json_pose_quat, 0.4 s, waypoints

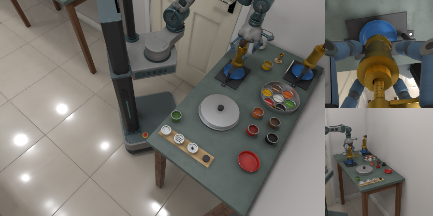R 469 -189 186, 0 0 -100, -96 26 0, 78, tips 0 -48 157, 48 0 158, 0 48 158, -48 0 158. Base. Camera -151 -918 959, 14 52 -84, 97 -24 2
{"arm": {"position": [0.469, -0.189, 0.186], "rotation": [0.001, 0.607, -0.795, -0.001], "gripper": 0.078, "thumb": [0.000, -0.048, 0.157], "index": [0.048, 0.000, 0.158], "middle": [0.000, 0.048, 0.158], "ring": [-0.048, 0.000, 0.158]}, "base": [0.000, 0.000, 0.000]}

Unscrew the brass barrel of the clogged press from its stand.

{"arm": {"position": [0.469, -0.190, 0.184], "rotation": [0.001, 0.607, -0.795, 0.000], "gripper": 0.077, "thumb": [0.000, -0.046, 0.157], "index": [0.045, 0.000, 0.158], "middle": [0.000, 0.046, 0.158], "ring": [-0.046, 0.000, 0.158]}}
